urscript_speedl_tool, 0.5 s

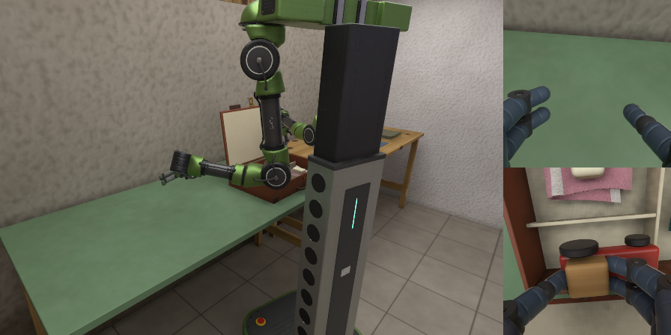R 190 527 1738, 0 100 0, -67 0 -74, 35, tips 0 -26 144, 12 26 146, -12 26 146. L -330 505 1203, -59 59 55, 69 2 72, 74, tips 0 46 146, 12 -45 147, -12 -45 147. Base. Camera 665, 1 35 94, 100 -2 0

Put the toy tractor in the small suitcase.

speedl(in_tool([-0.001, -0.004, 0.001, 0.00, 0.00, 0.00]), a=5) # right
rq_move(214) # right
set_thumb([0.000, 0.000, 0.000]) # right
set_index([0.000, 0.000, 0.000]) # right
set_middle([0.000, -0.003, -0.001]) # right
speedl(in_tool([0.000, 0.001, 0.000, 0.00, 0.00, 0.00]), a=5) # left
rq_move(106) # left
set_thumb([0.000, 0.000, 0.000]) # left
set_index([0.000, 0.000, 0.000]) # left
set_middle([0.000, 0.000, 0.000]) # left
set_base([0.000, 0.000, 0.000])
